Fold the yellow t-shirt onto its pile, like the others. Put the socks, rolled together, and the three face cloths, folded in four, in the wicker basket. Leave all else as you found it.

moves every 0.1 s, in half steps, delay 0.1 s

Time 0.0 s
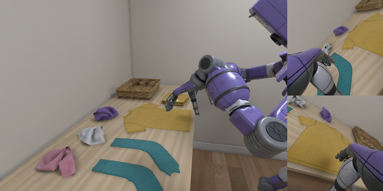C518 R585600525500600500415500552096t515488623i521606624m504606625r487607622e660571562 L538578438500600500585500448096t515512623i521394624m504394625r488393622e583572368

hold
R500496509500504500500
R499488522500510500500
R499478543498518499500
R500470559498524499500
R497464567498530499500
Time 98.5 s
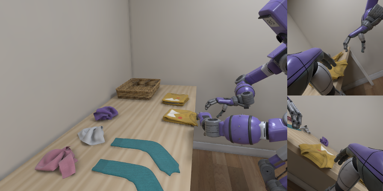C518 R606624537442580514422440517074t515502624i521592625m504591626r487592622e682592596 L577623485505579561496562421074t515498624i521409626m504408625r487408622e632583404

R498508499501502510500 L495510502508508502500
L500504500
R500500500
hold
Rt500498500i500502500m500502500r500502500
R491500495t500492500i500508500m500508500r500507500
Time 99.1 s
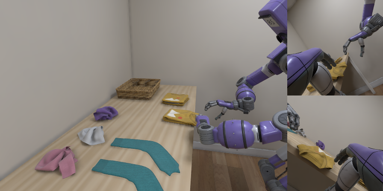C518 R606626537435574516428433518074t515502624i521592625m504591626r487592622e684595594 L575625485509574566490567426074t515498624i521409626m504408625r487408622e630586410

R482500488500502500500t500487499i500510500m500513499r500513500
R469502481500504500500t500488499i500509500m500512500r500509500e470506476
R462502477500504500500i500506499r500507500e464506471
R458504477m500503500e464506469
R457504479500502500500
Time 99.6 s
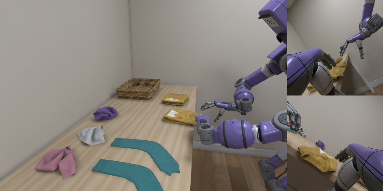C518 R600627533435574517428433519096t515488623i521604625m504606626r487605622e678596590 L575625485509574566490567426074t515498624i521409626m504408625r487408622e630586410

R456502480500502500500
R454502479i500501500
R454504484
R453504486
R454502488e471494477
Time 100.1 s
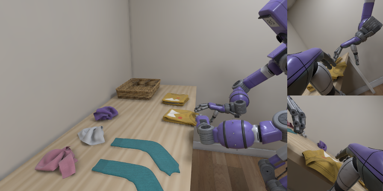C518 R588628528436575518428433520096t515488623i521606624m504606625r487607622e671597582 L575625485509574566490567426074t515498624i521409626m504408625r487408622e630586410

R454502488e470492476
R453504490e474494477
R452506492e477496476
R460512494e481498476
R466520495e486502476
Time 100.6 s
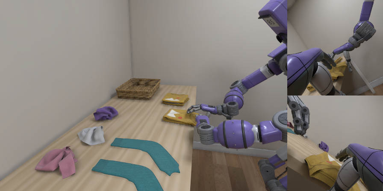C518 R576629526436574518428433520096t515488623i521606624m504606625r487607622e664596576 L575625485509574566490567426074t515498624i521409626m504408625r487408622e630586410

R479534497e494506478
R493542501e502512483
R500540500500500500500e505512487
R503530499
R504514500500498500500
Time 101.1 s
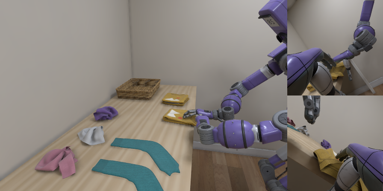C518 R571637525436574518428433520096t515487623i521606624m504606625r487607622e663598571 L575625485509574566490567426074t515498624i521409626m504408625r487408622e630586410

R510506499
R516502500500496500500r500499500
R522502498500494500500
R524500497500492500500
R524500497500492500500m500499500
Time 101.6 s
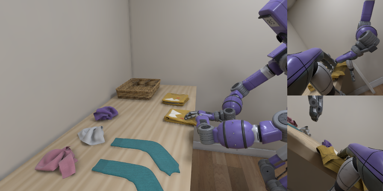C518 R574639525435574516428433518096t515487623i521606624m504607625r487607622e665599572 L575625485509574566490567426074t515498624i521409626m504408625r487408622e630586410

R522500498500492500500r501499500
R520502497500494500500i500499500m499498500
R517502498500494500500
R513500498r500499500
R507500499
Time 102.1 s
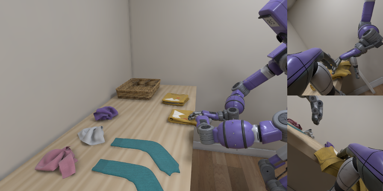C518 R579639524434574512427433513096t515487623i521606624m504606625r488607622e668599576 L575625485509574566490567426074t515498624i521409626m504408625r487408622e630586410

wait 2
Rm501499500
Rm501499501r499500500
hold
Ri500498501
Ri500496501
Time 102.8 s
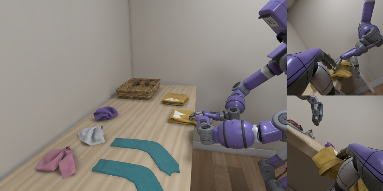C518 R580639524434574512427433513096t515487623i521606624m504606626r487607621e669599577 L575625485509574566490567426074t515498624i521409626m504408625r487408622e630586410

Ri500495501
Ri500495501
Ri500495501
Ri500495502
Ri500493502
Ri500492502
Rm500500499
Ri500493501
Ri500492502
R500504500499498497500m500501500
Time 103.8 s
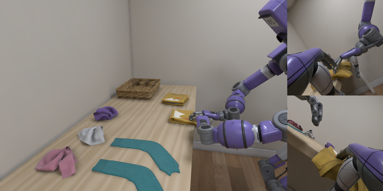C518 R580639524433574512427432513096t515488623i521600625m504606625r487607621e668599577 L575625485509574566490567426074t515498624i521409626m504408625r487408622e630586410

Ri500491502e495494504
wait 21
Ri499492501
hold
hold
Ri500492502
hold
hold
R502504501
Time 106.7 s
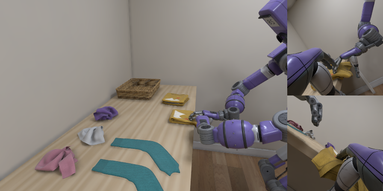C518 R580639524434574511427433512096t515488623i520599626m504607625r487607621e668598578 L575625485509574566490567426074t515498624i521409626m504408625r487408622e630586410

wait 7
L499500502t500501500i500499500r500499500
L500504509503500499500t500506500i500494500m500494500r500493500
R503504499 L500506516508498498500t500512500i500489500m500488500r500488500e504522518
R505504498 L502510526513498498500t500512499m500487500e508534527
L503512531514498499500i500493498r500492500e508534532
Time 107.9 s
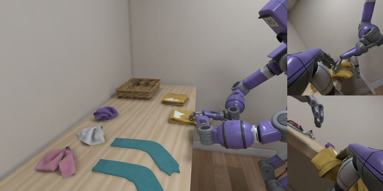C518 R580639524434574511427433512096t515488623i521599626m504607625r487607621e668598578 L575626487509573568491569428088t515505625i521402626m504402626r487401622e630587412

R505506498 L502514538514498499500e505532537
R505504498 L500512537514498499500e506530540
R505504498i501492501 L502514538513498498500
R504504500 L501512539512498500500
L499510538510498499500
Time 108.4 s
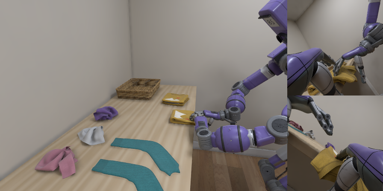C518 R581639523434574511427433512096t515488623i521599626m504607625r487607621e668599578 L576628496509563577493577437096t515512623i521399626m504394626r487393622e631596421

R503506499i500493502 L499510538510498499500
L499508538507498499500
R503504499 L501508539507498499500
L499508538507500499500
L498508540507500499500
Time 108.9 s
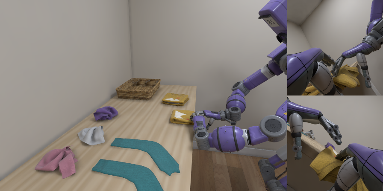C518 R582639523434574511427433512096t515488623i521599626m504607625r487607621e669599578 L576631507508557582494582444096t515512623i521399626m504394626r487393622e631599431

Ri500493501 L497506539
L498504540503500499500
L499500538
L498494540i500494498
Ri499493501 L499484538i500492498
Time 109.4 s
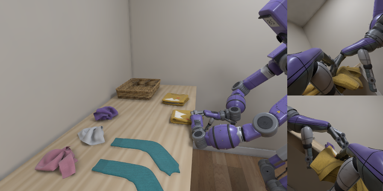C518 R582639524434574511427433513096t515488623i522599626m501606625r487607621e669599578 L576632516509553585495585448096t515512623i521400626m504394625r487393622e629599440

Ri498493501r501500500 L502472533i500490497
Rm507500500 L504466523i500490496
Rm505500500 L500466512i500495498
Ri500493502m501500500 L497468501i500501500
Rm499500500 L498476499
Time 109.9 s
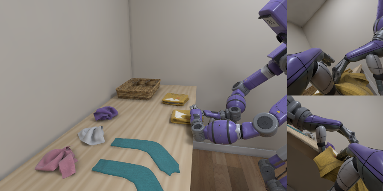C518 R582639523434574510427433513096t515488623i520599626m505607625r488607621e669599578 L576624522509553584495585447096t515512623i521393624m504394625r487393622e629599439

hold
Ri501493501 L500496500i500498499
R498506499501500498500i502493501
hold
hold
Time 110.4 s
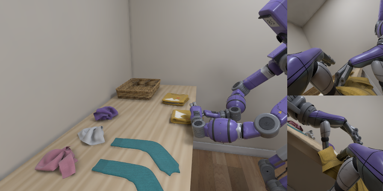C518 R582639523434574511427433513096t515488623i520598626m504607625r488607621e669599578 L576621522509553584495585447096t515512623i521398626m504394625r487393622e629599437

R501504498
hold
L498500499
hold
L497500501
hold
hold
Ri502493502 L500500500
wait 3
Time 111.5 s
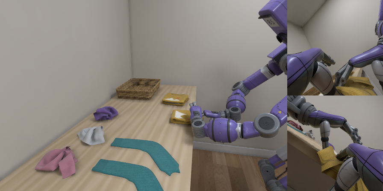C518 R582638523433574511427433513096t515488623i521599626m504607625r488607621e669599578 L575621522509553584495585447096t515512623i521399626m504394625r487393622e629599438

hold
Ri500494501
hold
hold
Ri501495501
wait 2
R498502499501500503500i500494501
R496498498502500508500
R496496500503500515500
R495492502504500523500
R494492503504500525500
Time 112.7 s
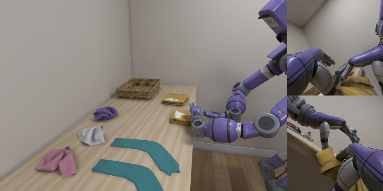C518 R581638524429569512432428512096t515488623i521595627m504607625r488607621e669600577 L575621522509553584495585447096t515512623i521399626m504394625r487393622e629599438

R493490505504502525500i500501500e498506487
R497492510505504523500i500509498e497504489
R500494516504504525500i500511497
R508498527505502523500i500509498
R512498536505502523500
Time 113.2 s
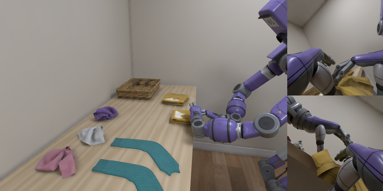C518 R580635526416551517449414510096t515488623i521601625m504607625r488607621e670602574 L575621522509553584495585447096t515512623i521399626m504394625r487393622e629599438

R516500541505504521500
R517504539505506521500
R518508537504508518500
R518510537505508516500
R512510536504506514500
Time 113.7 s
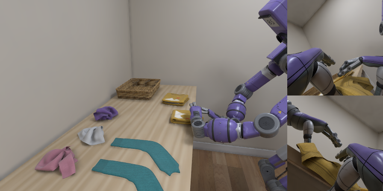C518 R584635536409534522467406508096t515487623i521605624m504607625r488607621e674604576 L575621522509553584495585447096t515512623i521399626m504394625r487393622e629599438

R502510530503506511500
R483502523501504507500e487496491
R469492515
R472476510499500497500
R485466503498500495500
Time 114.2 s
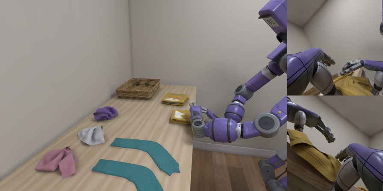C518 R582635543407525526476403507096t515487623i521605624m504607625r488607621e673604574 L575621522509553584495585447096t515512623i521399626m504394625r487393622e629599438

R494464503498500495500
R499476502
R500486500
R500494500501500498500
hold
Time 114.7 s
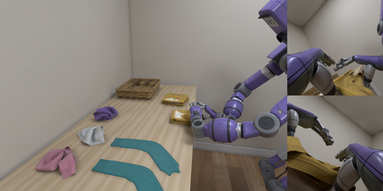C518 R580629544408529526472404508096t515487623i521605624m504607625r488607621e673601579 L575621522509553584495585447096t515512623i521399626m504394625r487393622e629599438

R500500500
hold
hold
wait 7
R500498500498500499500t500507501i500499500m500498500r500498500 L499502497t500494502i500499500m500501500r500502500
R501496498499500497500t500511502i500495501m500494500r500494500 L498502495t500491501i500502500m500505500r500505500
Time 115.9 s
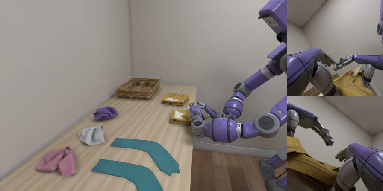C518 R580628544408529526472404508096t515488623i521605624m504606625r488607621e673600579 L575621522509553584495585447096t515512623i521399626m504394625r487393622e629599438

R500494500499500497500i500495501 L499502493
R500494500499500497500t500507500i500493500m500494500r500495500 L500500496i500504500m500505500r500504499
R502494501499500497500t500505500i500494500m500494500r500494500 Lt500496500i500503500m500505500r500504499
R502492501499500497500t500505500i500495500m500494500r500494500 L499498497t500494500i500503500m500505500r500504500
R500492500499500497500t500506500i500494500m500494500r500494500 Lt500494500i501503500m500505500r500506500
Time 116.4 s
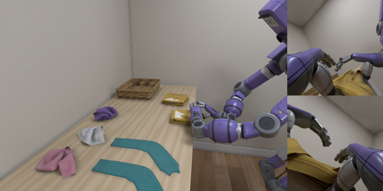C518 R580627543409532525469405508081t515501624i521596625m504597625r488597621e673600581 L575621521509553584495585447084t515502624i520404626m504401625r487401621e629599437

R500494500499500497500t500506500i500494500m500494500r500494500 L500498496t500494500i501503500m500505500r500506500
R501494498499500497500t500505500i500495500m500495500r500494500 Lt500494500i500503500m500505500r500505500
R503492499499500497500t500505500i500494500m500495500r500494500 L497500496t500494500i500503499m500505500r500505500
R502492501499500497500t500505500i500494500m500495500r500495500 Lt500495500i500503500m500505500r500505500
R500494500499500497500t500504500i500495500m500495500r500495500 L496498498t500495500i500504500m500505500r500505500
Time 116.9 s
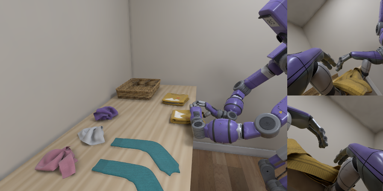C518 R580625543410535525467406509064t515508624i521587625m504589625r488588621e673599582 L575621520509553584495585447068t515492624i521409625m504409625r487409621e629599437

R500494500499500497500t500504500i500495500m500495500r500495500 L496498498t500496500i500505500m500505500r500505500
R500492500499500497500t500504500i500495500m500495500r500495500 Lt500496500m500505500r500505500
R502492501499500497500t500504500i500495500m499495500r500495500 L497500496t500496500i500504500m500505500r500505500
R503492499499500497500t500504500i500495500m499495500r500495500 L497502496t500496500i500505500m500505500r500505500
R500494500499500497500t500504500i500495500m500495500r500495500 L496504498i500505500m500505500r500505500
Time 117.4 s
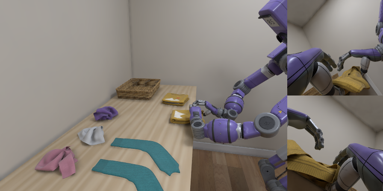C518 R581624543411537525464407510050t515514624i521579625m504581625r488580621e674598584 L574621519509553584495585447055t515486624i521415625m504417625r487417621e629598437

R498492499499500497500t500504500i500495500m500495500r500495500 L496506498t500497500i500505500m500505500r500505500
R497494501499500497500t500504500i500495500m500495500r500495500e494492506 L496506498t500497500i500505500m500505500r500505500
R497496501499500497500t500504500i500495500m500496500r500495500 L496506498t500497500i500505500m500505500r500505500
R497500501499500497500t500504500i500495500m500496500r500495500 L496506498t500496500i500505500m500505500r500505500
R497502501499500497500t500504500i500495500m500496500r500496500 Li500505500m500505500r500505500
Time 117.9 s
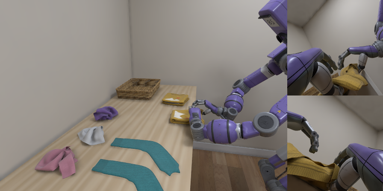C518 R580622543412540525462408510037t515520624i521571625m504573625r488572621e673597585 L573623519509553584495585447043t515482624i521423625m504425625r487425621e628598438

R499504502499500497500t500504500i500495500m500496500r500496500 L499506497t500496500i500505500m500505500r500505500
R499506502499500497500t500504500i500495500m500496500r500496500 L499506497t500496500i500505500m500505500r500505500
R497506501498500495500t500504500i500495500m500496500r500496500 L499506497t500496500i500505500m500505500r500505500
R498506499t500505500i500495500m500496500r500496500 L499506497t500496500i500505500m500505500r500505500
R500506500499500497500t500505500i500495500m500496500r500496500 L500506496t500496500i500505500m500505500r500505500
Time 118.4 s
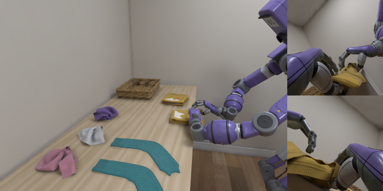C518 R580624544413543524459410511025t515525624i521563625m504567625r488566621e673596585 L573624518509553584495585447030t515477624i521431625m504433625r487433621e628598439

R500508500499500497500t500505500i500495500m500496500r500496500 L500506496t500496500i500505500m500505500r500505500
R500506500499500497500t500505500i500495500m500496500r500496500 L500506496t500495500i500505500m500505500r500505500
R503504499499500497500t500505500i500494500m500495500r500496500 L499506497t500495500i500506500m500505500r500505500
R503504499t500506500i500494500m500495500r500496500 L499504497t500495500i500506500m500506500r500505500
R503504499t500506499i500493499m500495500r500496500 Lt500495500i500506500m500506500r500505500
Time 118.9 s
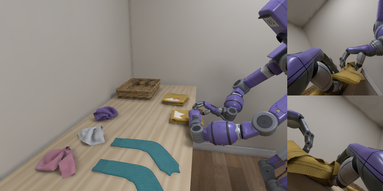C518 R580625543414545524457411512013t515531625i521557626m504561625r488560621e673597585 L573625517509553584495585447015t515470624i521439626m504441626r487441622e628598439

Rt500508499i500492499m500495500r500496500 L500502500t500495500i500506500m500506500r500505500
Rt500504499i500492498m500495500r500496500 L500502500t500495500i500506500m500506500r500505500
Ri500497499m500495500r500495500 Lt500494500i500507500m500506500r500505500
Rm500494500r500495500 Lt500493500i500508499m500507499r500505500
Rt500505499m500494499r500495500 Lt500496499m500504498r500505500
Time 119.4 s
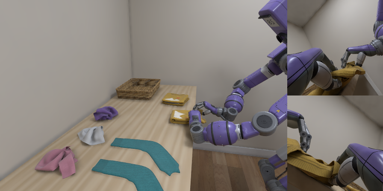C518 R580626543414545524457411512009t515530625i522554626m504554626r488553622e674597585 L573626517509553584495585447005t515467626i521446627m504448627r487448622e628598440

Rm500493499r500495500 Lt501486496i499509497m501506497
Rt500510498i499494498m500497499 Lt502476492i498513495m501509496
Rt501519494i499489496m501496497 Lt503470489i498515494m501511495
Rt502527491i498484494m501494496
Rt502528490i498484494m501493496
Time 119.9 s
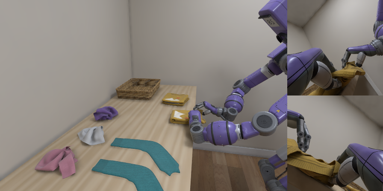C518 R580626543414545524457411512006t516532625i522554626m504552626r488547622e674597585 L573626517509553584495585447003t514467626i519449626m504449627r487452622e628598440

Rt502527490
Rm501492496
Ri499484493
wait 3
Ri501484494
R497496501499500497500 L500496500
R497490501498500495500 L497490501497500496500
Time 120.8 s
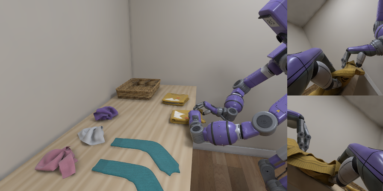C518 R580626543414545524457411512005t516532625i521553626m505552626r488547622e674597585 L573626517509553584495585447003t513467626i517449626m503450627r487452622e628598440

R495480502498500492500 L493480501495500493500
R490470501497500489500 L489470503494500490500
R487462502496500486500t501528490m500491496e490474518 L488464505493500487500
R488460505496500486500e488472518 L488462505492500486500
R488462505496500486500 L487462502492500486500
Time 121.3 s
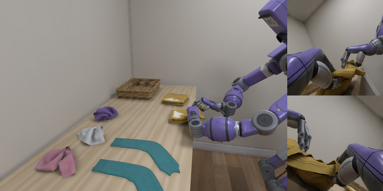C518 R578619544418553523449415514005t516532626i523552626m504552626r488547622e673593588 L571619518513556581502582443003t513467626i517449626m503450627r487452622e626596438

R487464502497500485500i496484494 L487464502492500486500
R487464502498500487500m501491496 L489466503492500489500
R492472502497500489500 L492472502493500492500
R495482502t502530489 L495482502497500494500
R498490499499500497500i499485494
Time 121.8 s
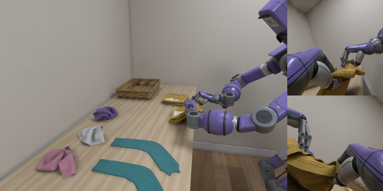C518 R576611545425563521440422517005t515531626i520550626m505550626r488547622e670588591 L568611518520560577510577437003t513467626i517449626m503450627r487452622e623591436

hold
R500500500
hold
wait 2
R495488502498500495500 L493488501496502495500
R488474505499500490500 L485476503494502490500
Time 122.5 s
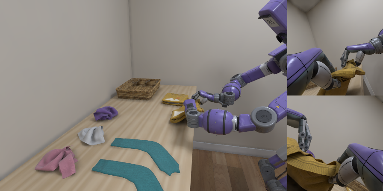C518 R576610544425563521439423517005t515531626i521550626m505551626r488547622e670587592 L568610518520560577510577437003t513467626i517449626m503450627r487452622e623591436

R477458508499498486500e480462512 L476460507492502486500
R473450508496496482500e476452514 L470450509490500481500
R470442509494496481500 L470444509488498480500
R470440509494494481500 L476444507489494483500
R467438510495492484500 L483442507489490487500e486468481
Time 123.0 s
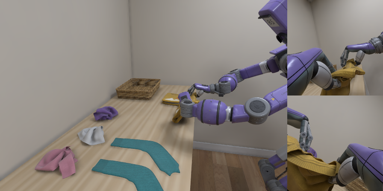C518 R570599546435574517428433518005t515531626i521550626m505550626r488547622e665578594 L562599520530563572521569431003t513467626i517449625m503450627r487452622e617582440

R467442510494490485500 L491444504490488490500e492474468
R467442510496484486500 L494442503490484490500e496476461
R467444510498478487500 L495444504490480490500e498478458
R468448508499474490500 L498448504490478490500
R468448508500472491500 L500450504492478489500
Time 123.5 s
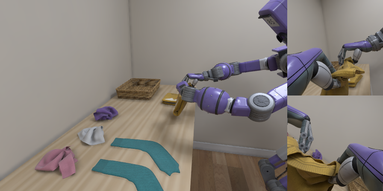C518 R561584548443582506419443509005t515531626i521550626m505550626r488547622e662565597 L560584521527567569537559429003t512467626i517449625m503450627r487452622e614575432

R477460505501476494500 L501460503493480492500
R484470505499482497500 L502472501496486495500
R492486502498490499500 L502486501499492497500
hold
hold
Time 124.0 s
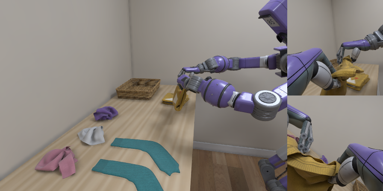C518 R557576549446584497416446495004t516531626i521550626m505550626r488547622e661557599 L560577522521568570549554432003t512467626i517449625m503450627r487452622e615570425

hold
hold
hold
B501499500
B501496501
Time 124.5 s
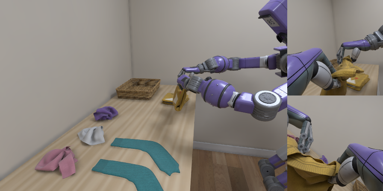C518 R557576549446584497416446495004t516531626i521550626m505550626r488547622e662557599 L560577522521568570549554432003t512467626i517449625m503450627r487452622e615570425

R499500502 B502493502
B503490503
B504486504
B504482505
B505479506
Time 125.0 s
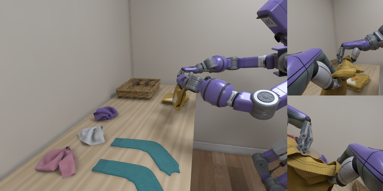C518 R556576552446584497416446495004t516531626i521550626m505550626r488547622e661557603 L559577525521568570550554433003t512467626i517449625m503450627r487452622e615570428

B506477507
B507474508
B507472509
L499498502498500499500 B508469509
B509467510
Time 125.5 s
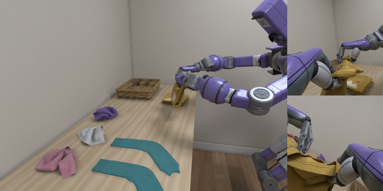C518 R555576562446584495416446492004t516531626i521550626m505550626r488547622e658557615 L559577535519568571552554434003t512467626i517449625m503450627r487452622e617571438

B509464511
B510463511
B510461511
B510461512
B511459512
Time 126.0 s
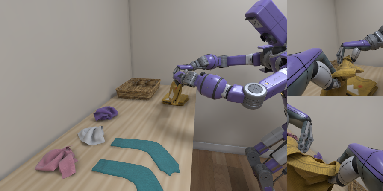C518 R552576575446584493417446489004t516531626i521550626m505550626r488547622e653557632 L557577548516568571555554436003t512467626i517449625m503449627r487452622e619570454

B511459512
B511459512
B511459513
B510460512
L501500498 B510460512
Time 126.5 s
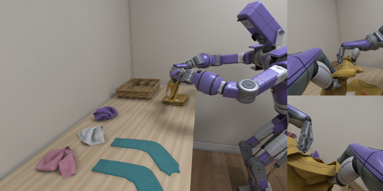C518 R549576590446584490417446485004t516531626i521550626m505550626r488547622e647557651 L555577563513568572558554438003t512467626i517449625m503449627r487452622e621570472

B510462511
B510463511
B510464511
B509466510
B508467510
